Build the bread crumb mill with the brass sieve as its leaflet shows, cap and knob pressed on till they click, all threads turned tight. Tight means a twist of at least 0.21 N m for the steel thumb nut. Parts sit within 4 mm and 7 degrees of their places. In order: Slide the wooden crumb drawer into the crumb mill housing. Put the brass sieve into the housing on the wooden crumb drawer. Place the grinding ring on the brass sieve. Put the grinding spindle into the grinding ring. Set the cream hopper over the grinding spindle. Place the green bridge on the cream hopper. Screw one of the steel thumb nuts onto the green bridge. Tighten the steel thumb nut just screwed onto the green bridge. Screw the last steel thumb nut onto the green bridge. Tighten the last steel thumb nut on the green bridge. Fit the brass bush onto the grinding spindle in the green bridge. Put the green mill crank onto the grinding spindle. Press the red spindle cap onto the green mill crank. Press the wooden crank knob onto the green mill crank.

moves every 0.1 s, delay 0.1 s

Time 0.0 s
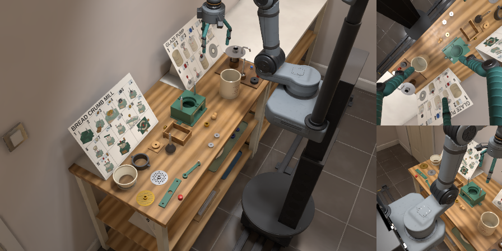C548 R525762613500600499449499414128e573680580

hold
B500503500
B500511500
B500523500
B501535500
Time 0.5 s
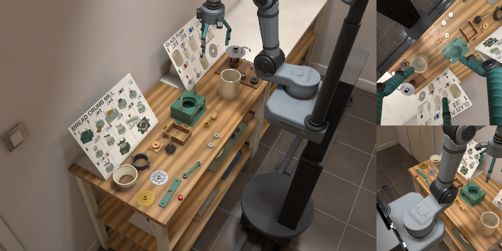C548 R523762610500600499449499414128e570680576

B501544499
B500552499
B501558500
B502562500
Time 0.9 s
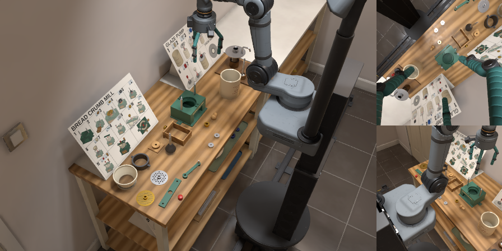C548 R511762591500600499449499414128e559680557

B501564499
B500564499
B501562499
B501558500
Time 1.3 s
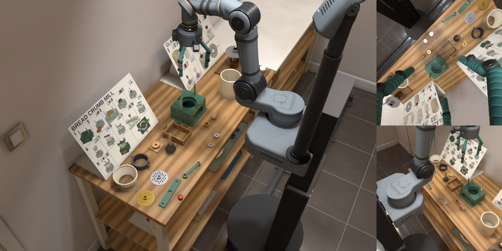C548 R496762566500600499449499414128e544680533

B500552500
B501544500
B501535499
B500525499
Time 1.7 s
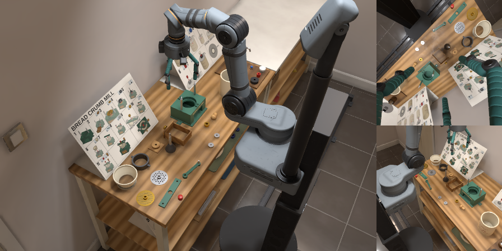C548 R484762548500600499449500414128e533680516

B500513500
hold
hold
B500500500
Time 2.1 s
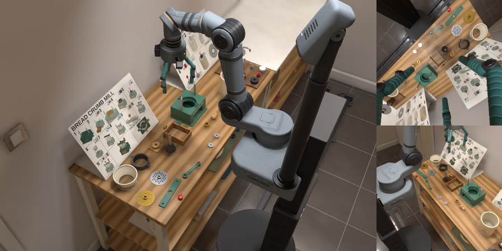C548 R484762547500600499449499414128e532680513

R500503499
R499509498e500509500
R499515499e500517500
R500520501e500521500
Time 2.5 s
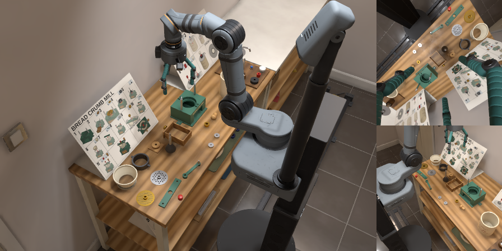C548 R483766546500600499449499414128e531684513

R500524501e499521500
R500526499e499521500
R500523499e500520500
R500520500e500520500
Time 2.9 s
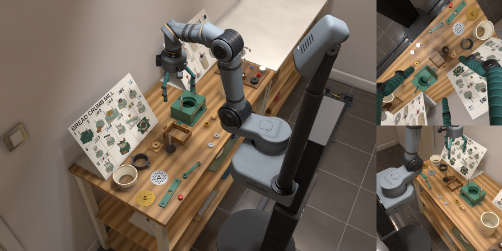C548 R483777546500600499449499414128e531693513

R500519501e500520500
R500520500e500520500
R500520500e500520500
R500519500e500520500
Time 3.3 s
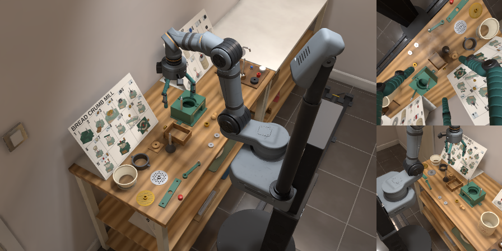C548 R483786547500600499449499414128e531702513

R500519500e500520500
R500519500e500520500
R500519500e500520500
R500520500e500520500
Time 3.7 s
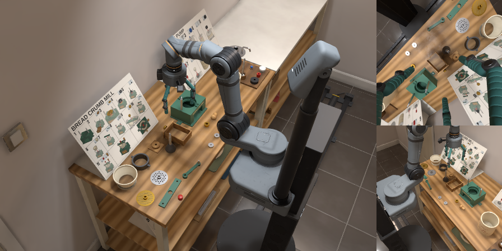C548 R483794547500600499449499414128e531711513

R500518500e500520500
R500513500e501520500
R500506500
hold
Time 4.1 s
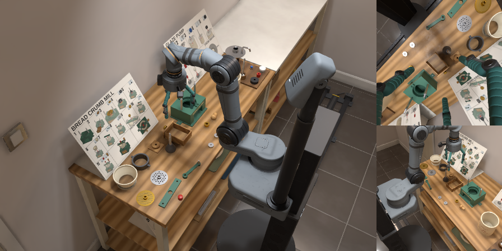C548 R483800547500600499449499414128e532718513

hold
hold
hold
R500496500
R502493501
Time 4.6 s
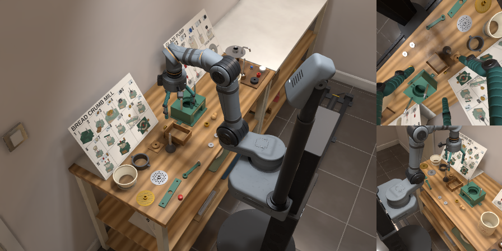C548 R483800547500600499449499414128e532718513

R508495506500499500500
R516501512500498500500
R524511519500497500500
R530519524500496500460
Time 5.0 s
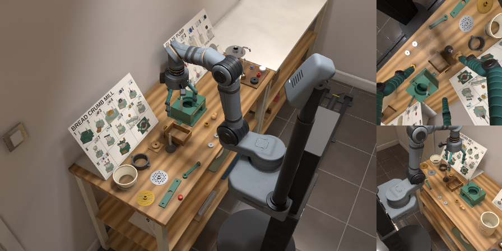C548 R488799550500600499451499413128e535717514

R533524526500496499460
R535527527500496499460
R535529527501496500460
R535530527501496500460
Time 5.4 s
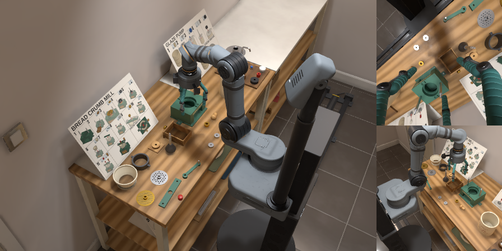C548 R503810562500600499456499410109e540717520

R534530526500496500460
R533530526500496500460
R532530525501496500465
R529529522501497500500
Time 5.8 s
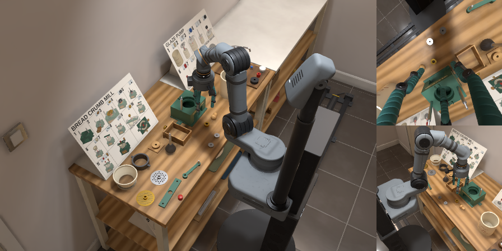C548 R518824574500600499462499407073e543719532

R524526518501497499500
R519523516501497499500
R514520511
R510516508501499500500
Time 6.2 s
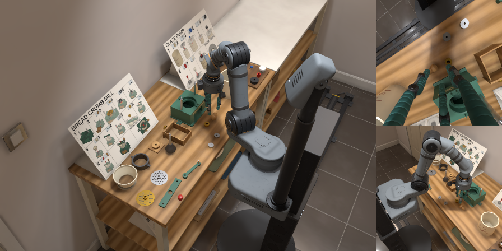C548 R528835582500600500466500406052e544721542

R505511504
R502507501
R500503500
R500501500
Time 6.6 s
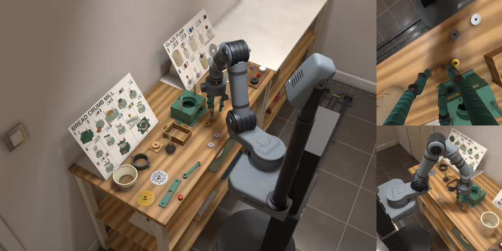C548 R530840583500600500467500406052e544722545

hold
R500500500
hold
R500504501
R501509502500501500500
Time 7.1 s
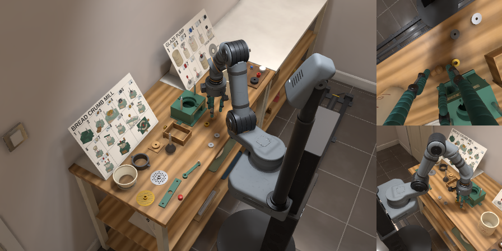C548 R530840584500600501467501406052e544722546

R501517502
R501521502
R500521501
R500517500
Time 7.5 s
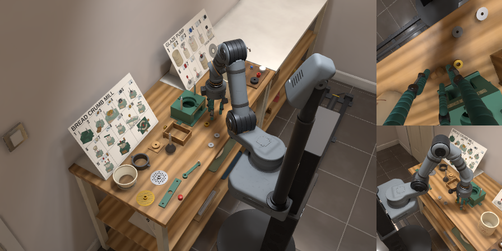C548 R531848584501600500466500406052e542726552

R500511500
R500506500
R500503500
hold
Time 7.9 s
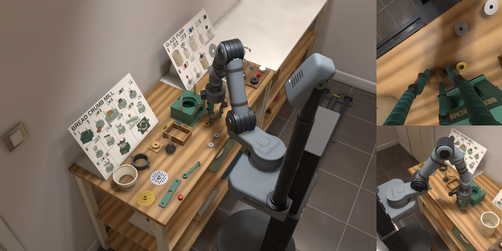C548 R531852584501600500466501406052e541728555

hold
R500500500500500500463
hold
hold
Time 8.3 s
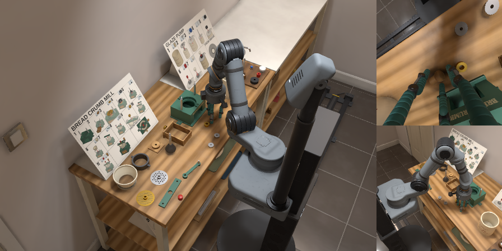C548 R531853584501600500466501406044e541728555

hold
hold
hold
hold
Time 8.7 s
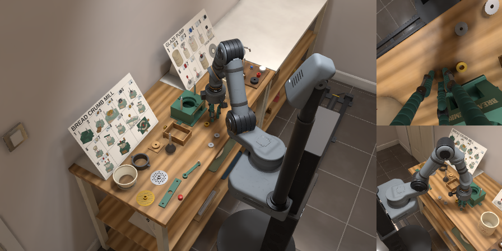C548 R531853584501600500466501406027e541728555

hold
hold
hold
hold
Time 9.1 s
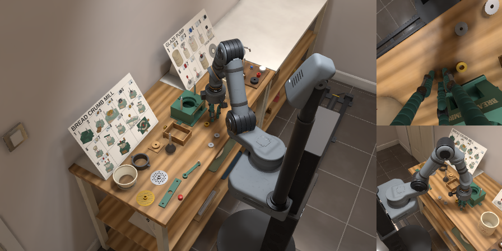C548 R531853584501600500466501406026e541728555

hold
R500495500
R501491502
R505491509
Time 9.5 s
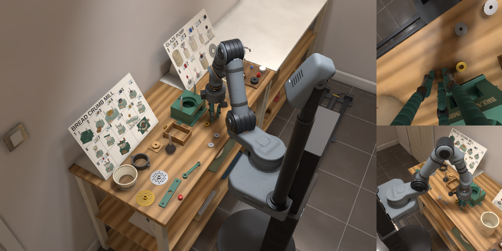C548 R531850585501600501466501406026e541727553

R508493517
R508497520
R507502518
R505504511
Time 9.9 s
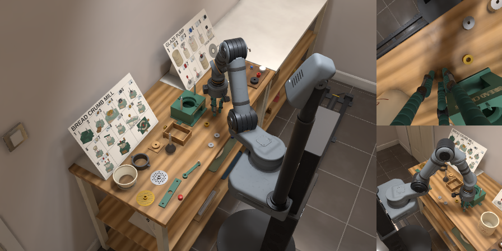C548 R534849592501600500466500406026e544728557

R502505505
R500505501
R500505500
R500505500
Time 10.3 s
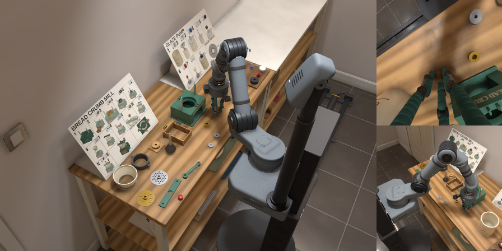C548 R535851593501600500466501406026e544729560

R500504500
R500502500
hold
hold
R500500500500500500517
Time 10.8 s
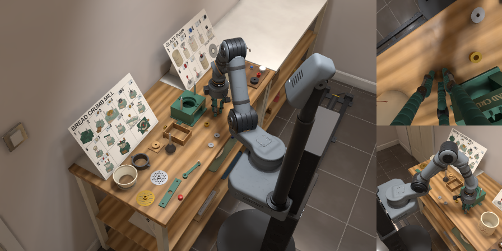C548 R535853593500600500466501406026e544730560

hold
hold
hold
hold
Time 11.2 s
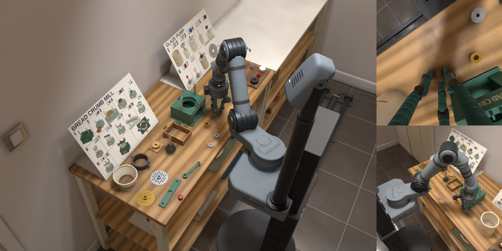C548 R535853593501600500466501406043e544730560

hold
R500498500
R500494500
R499488499
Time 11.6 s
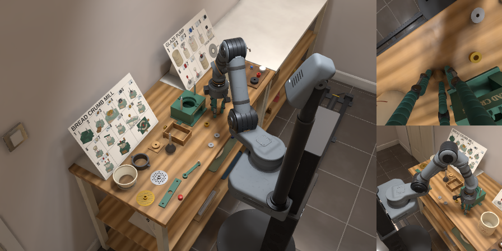C548 R535852593501600500466500406043e544729559

R499483498
R496481492
R490482483
R484486475500501500503
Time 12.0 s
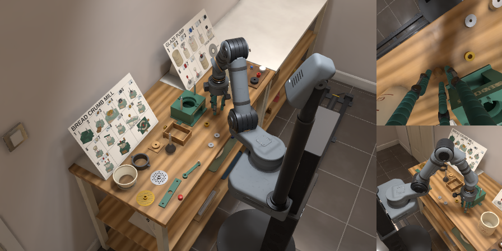C548 R533844591500600501466501406043e545725552

R480490470
R481494470
R483498473499500500500
R487502479
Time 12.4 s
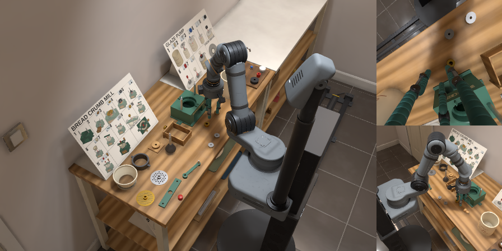C548 R525840578500600501465501406046e541721541

R490505485
R493506490
R497506495
R500505498
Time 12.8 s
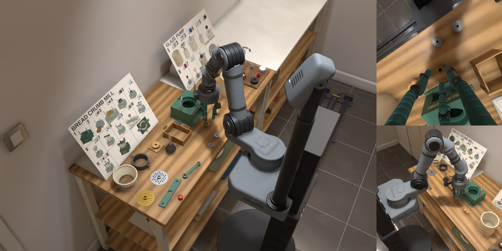C548 R521842572501600501465501406046e538722539

hold
hold
hold
R500504500
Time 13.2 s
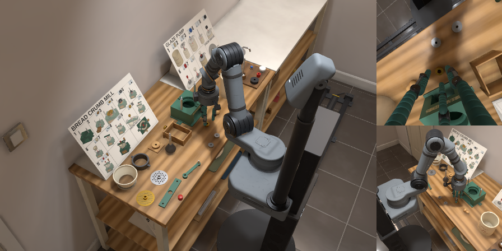C548 R521843572500600500465500406046e538722540

R500510500
R500515500
R500516500
R500512499
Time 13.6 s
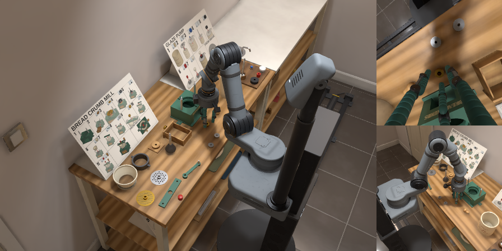C548 R521849572501600500465500406046e535724544

R500507499
R500503500
hold
R500500500
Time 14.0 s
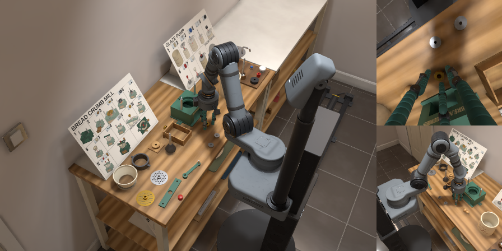C548 R521851572500600500465500406046e534725546

R500500500500500500469
hold
hold
hold
hold
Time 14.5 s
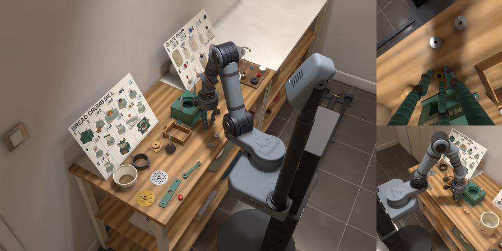C548 R521851572500600500465500406030e534725546

hold
hold
hold
hold
